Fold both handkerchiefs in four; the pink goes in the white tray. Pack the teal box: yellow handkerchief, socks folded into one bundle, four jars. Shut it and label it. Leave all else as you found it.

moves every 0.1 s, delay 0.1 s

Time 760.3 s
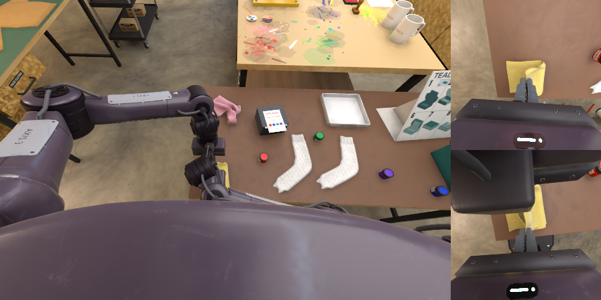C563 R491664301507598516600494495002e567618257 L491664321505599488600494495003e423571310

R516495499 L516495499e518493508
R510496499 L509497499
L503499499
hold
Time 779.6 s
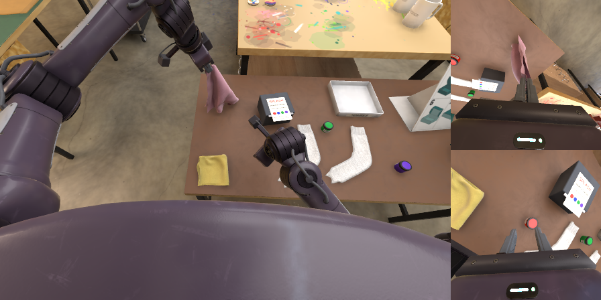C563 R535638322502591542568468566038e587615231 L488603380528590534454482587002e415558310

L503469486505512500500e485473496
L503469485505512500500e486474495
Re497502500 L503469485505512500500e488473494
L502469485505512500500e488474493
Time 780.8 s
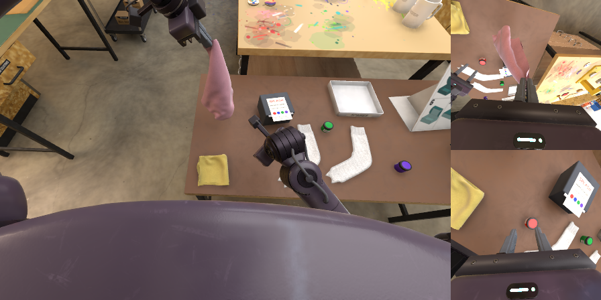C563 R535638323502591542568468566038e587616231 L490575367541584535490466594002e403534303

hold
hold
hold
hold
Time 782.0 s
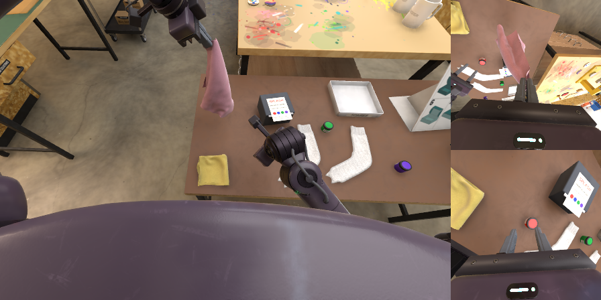C563 R535638323502591542568468566038e587616231 L490575367541584535489466594002e403534303

hold
hold
hold
hold
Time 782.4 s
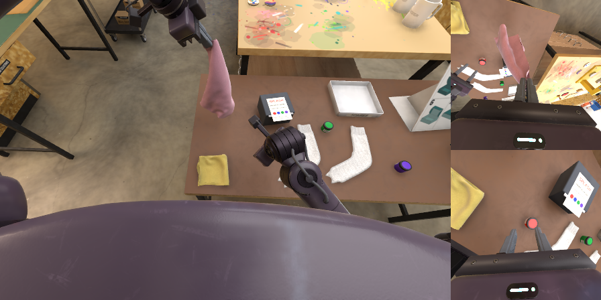C563 R535638323502591542568468566038e587616231 L490575367541584535489466594002e403534303

hold
hold
hold
hold
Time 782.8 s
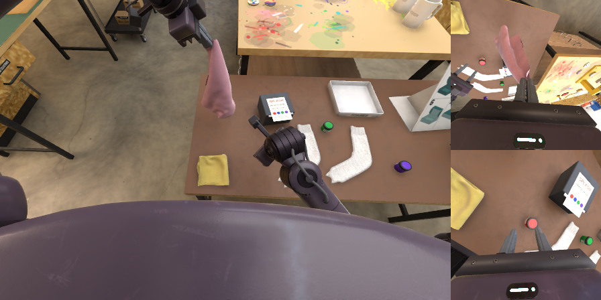C563 R535638323502591542568468566038e587616231 L490575367541584535489466594002e403534303

hold
hold
hold
hold
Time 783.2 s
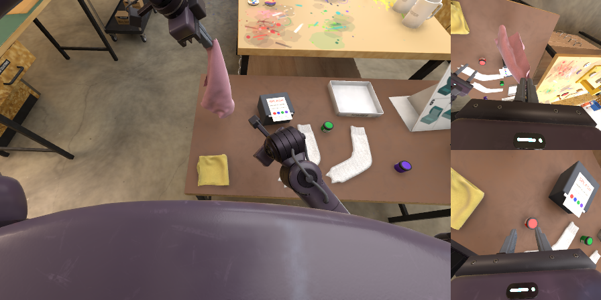C563 R535638323502591542568468566038e587616231 L490575367541584535489466594002e403534303

hold
hold
hold
hold
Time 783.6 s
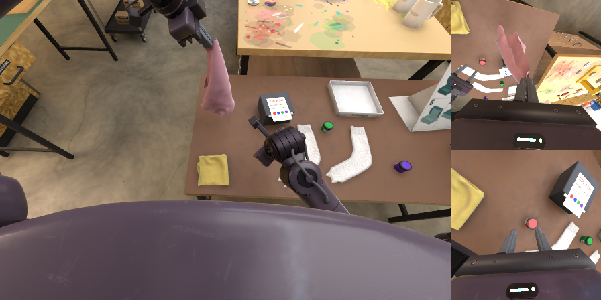C563 R535638323502591542568468566038e587616231 L490575367541584535489466594002e403534303

hold
hold
hold
hold
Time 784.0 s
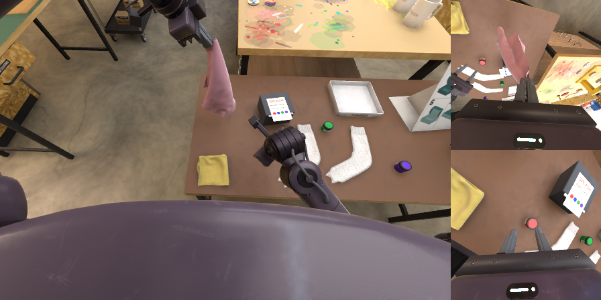C563 R535638323502591542568468566038e587616231 L490575367541584535489466594002e403534303

hold
hold
hold
hold
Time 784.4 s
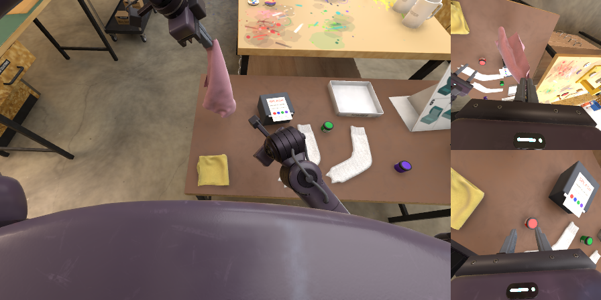C563 R535638323502591542568468566038e587616231 L490575367541584535489466594002e403534303

hold
hold
hold
hold
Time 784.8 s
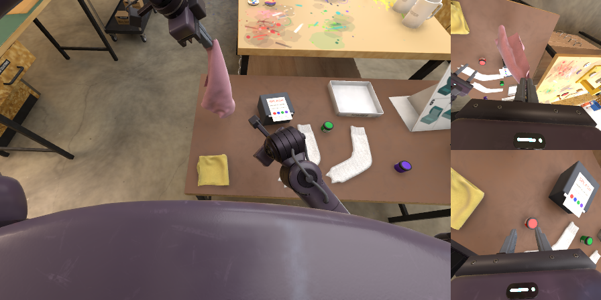C563 R535638323502591542568468566038e587616231 L490575367541584535489466594002e403534303

hold
hold
hold
hold
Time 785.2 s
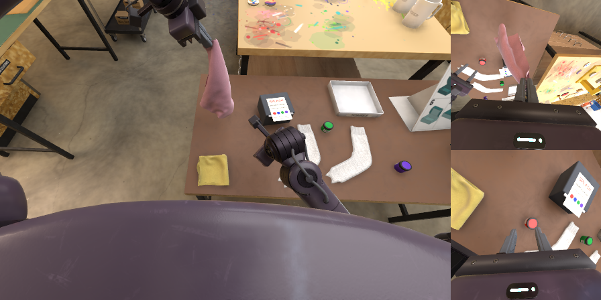C563 R535638323502591542568468566038e587616231 L490575367541584535489466594002e403534303

hold
hold
hold
hold
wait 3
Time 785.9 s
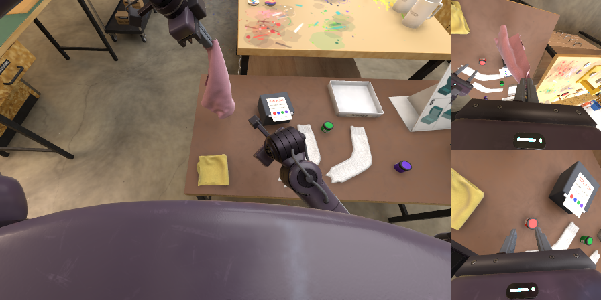C563 R535638323502591542568468566038e587616231 L490575367541584535489466594002e403534303

hold
hold
hold
hold
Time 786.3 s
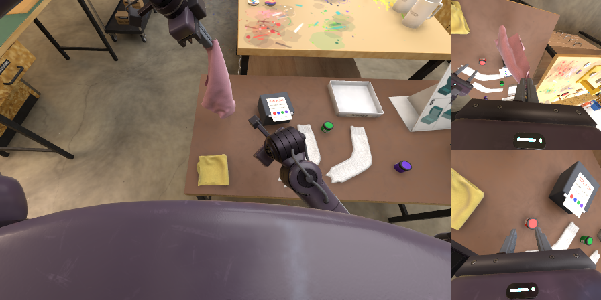C563 R535638323502591542568468566038e587616231 L490575367541584535489466594002e403534303

hold
hold
hold
hold
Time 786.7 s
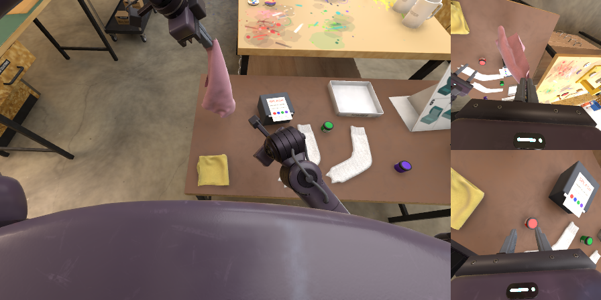C563 R535638323502591542568468566038e587616231 L490575367541584535489466594002e403534303

hold
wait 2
R497498502502500503503 L500499500503506503500e501492499
R494496505504500506500 L500498502506512506500
R493494506505501506500 L500496503508514506500e502490499
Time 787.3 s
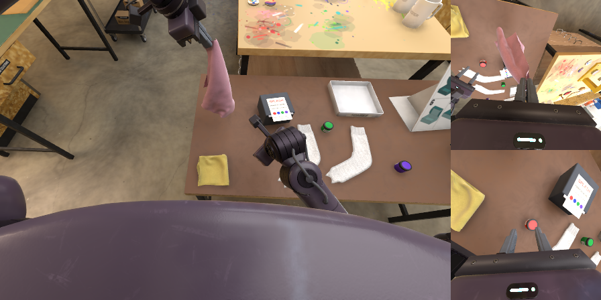C563 R534638324498589545570469565038e584617228 L490574368541584535499462593002e403532303

R494494506505501506500 L500497502508514506500
R494495506505500506500 L500497502507514506500
R493495506504501506500 L500498502507514506500
R493494506504501506500 L500497503508515506500
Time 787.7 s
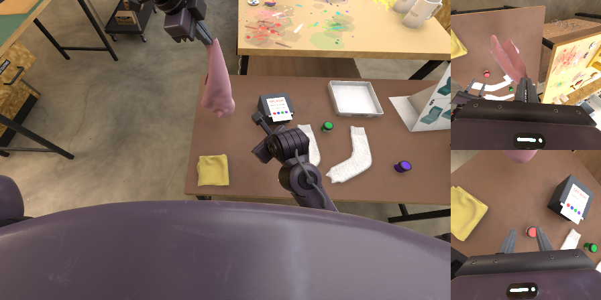C563 R531636327491586551573471562041e577618224 L490574370541584536523453585002e403529303

R494495506505501507500 L500497503507514507500
R494495506505501507500 L500498502507514507500
R494495506505501506503 L500498501507514506500
R494495506504500506500 L500497502507514506500
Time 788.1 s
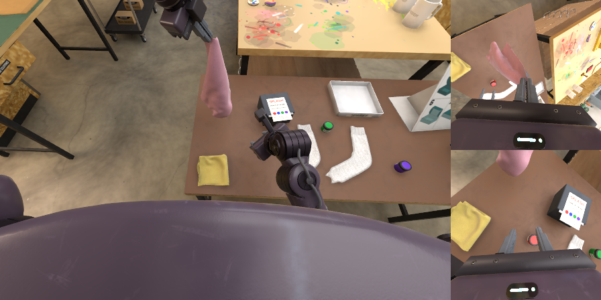C563 R528634330483581557577474559041e564619218 L490573371540584536545448572002e404528303

R494495506504501506500 L500497503508514506500
R494495506505501506500 L500497503508514506500
R495495505505501506500 L500498502507513506500
R497497503 L501498500504508504500
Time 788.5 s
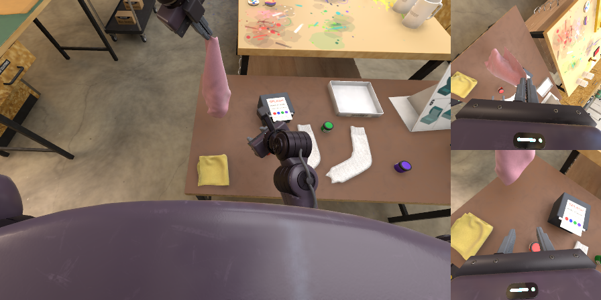C563 R526632333477575562580478556044e547617213 L490572373540584537564446555002e405526303

R499499501501500501500e501501503
R501499500e513504504
Re513503504 L502499499500501500500
R499497501502500503500e498501502 L501499500503506502500
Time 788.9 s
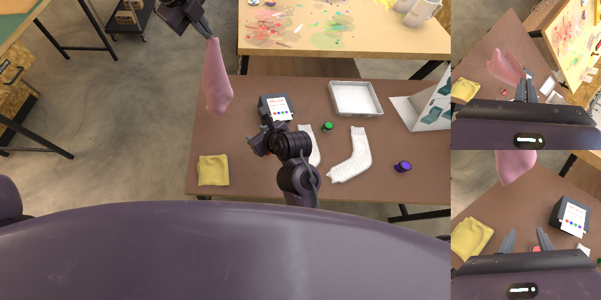C563 R526631334476574562580478556044e551618214 L490572373540584536566446552002e405526303

R495496504503500505500e483498499 L500498501506510505500
R495497503502501504500e489499501 L499498500504508504500
Re504502503
Re511503505 L501500499
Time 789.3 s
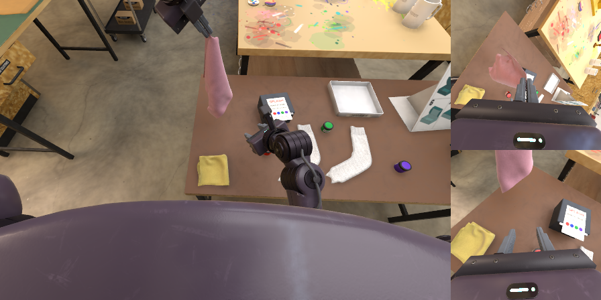C563 R524630335473571565581481555044e550618214 L490572374540584537573447542002e406525303

R499498501502500502500 L502499501503505502500
R497497504504500505500 L501498502506511505500
R494496505504501506500e483499500 L500497502507513506500
R493494506504501506503e492500503 L500497502507514506500e503493499
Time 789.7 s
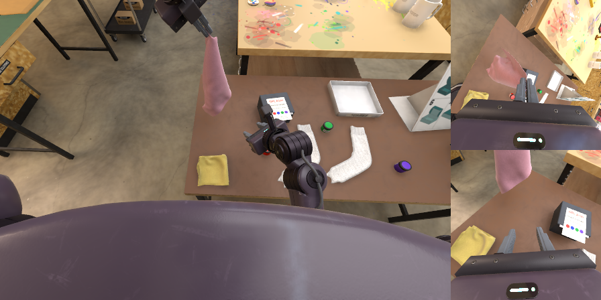C563 R523629337470567568583483553044e546617213 L490571375540584537581449529002e406524302

R494494506505500506500e495500504 L500497502507514506500
R494495506505501507500e496500503 L501497502508514507500
R494495506504501507500e499501503 L501498502508514507500
R494494506504501507504e501501504 L500497502507514506500
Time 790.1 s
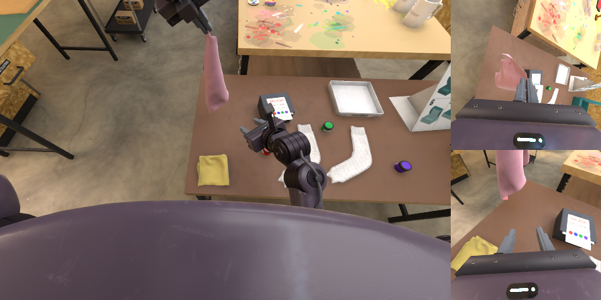C563 R520627340464559572585488552047e545617214 L490570376540584538589455504002e407522302

R494495506505500506500 L500497502507514506500
R494495506505500506500 L500497502507514506500
R494495506505501506500 L501497502507514506500
R495495506504501507500e503502503 L500498503507514506500
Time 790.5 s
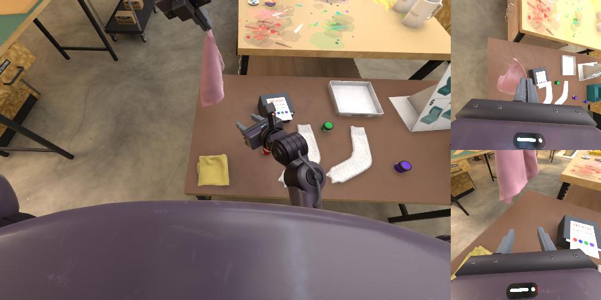C563 R517625343460550577586492550048e544617214 L490570378540583538591465480002e407520302

R495495506504501507500e504502504 L500498503508514507500
R495495506505501506500 L501497502508514507500
R494494506505501506500 L501497502507514506500
R494494505504501506500e503502505 L500497502507514506500
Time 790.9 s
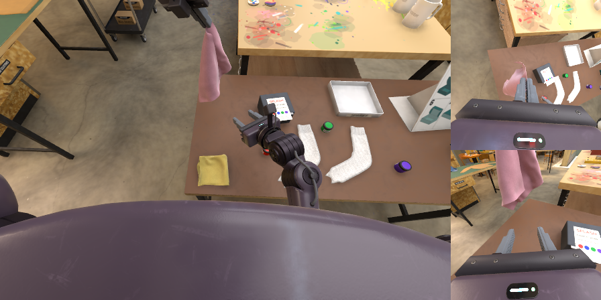C563 R514623347457541580587498548048e544618215 L490569380540583539588477458002e408519301

R496496503503500504500e506503505 L500498501505509504500
hold
hold
L501499498500500500500
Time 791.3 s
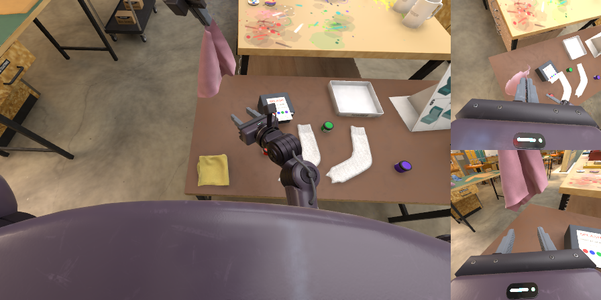C563 R513622348455537581588499548048e546618215 L490568380541583539585482450002e408518301

hold
hold
R501500500 L501499499
L502500500
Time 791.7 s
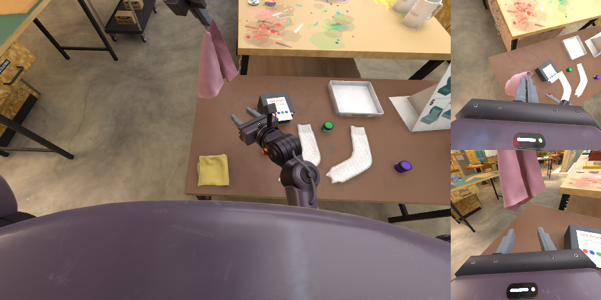C563 R513622348455537581588499548048e546618216 L490568380541583539585482450002e408518301

L502500500
hold
hold
hold
